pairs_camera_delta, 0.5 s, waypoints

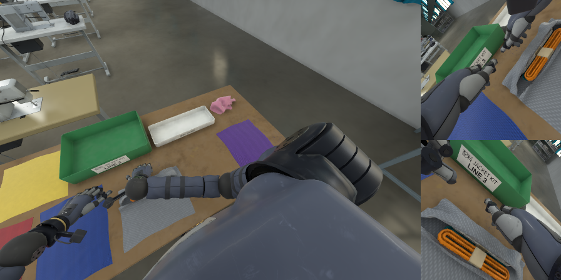R -302 198 656, 0 56 83, -55 -69 47, 0, tips 65 96 79, 23 80 105, 5 84 111, -13 78 106, -31 69 91. L -443 268 559, -1 49 87, 6 87 -49, 0, tips 64 -96 80, 23 -80 104, 5 -84 111, -13 -78 106, -32 -68 91. Base. Head -40 56. Camera 700, 0 -56 -83

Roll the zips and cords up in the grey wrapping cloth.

R: position x=-7 y=+14 z=+13 rotation rx=+0.0 ry=+0.3 rz=+0.4 thumb thumb_x=-1 thumb_y=+0 thumb_z=+0 index index_x=+0 index_y=+0 index_z=+0 middle middle_x=+0 middle_y=+0 middle_z=+0 ring ring_x=+0 ring_y=+1 ring_z=+1 little little_x=+0 little_y=+0 little_z=+1 | L: position x=-6 y=+4 z=-4 rotation rx=+0.0 ry=+2.1 rz=+3.1 thumb thumb_x=-1 thumb_y=-1 thumb_z=+0 index index_x=+0 index_y=+0 index_z=+0 middle middle_x=+0 middle_y=+0 middle_z=+0 ring ring_x=+0 ring_y=+0 ring_z=+0 little little_x=+0 little_y=+0 little_z=+0
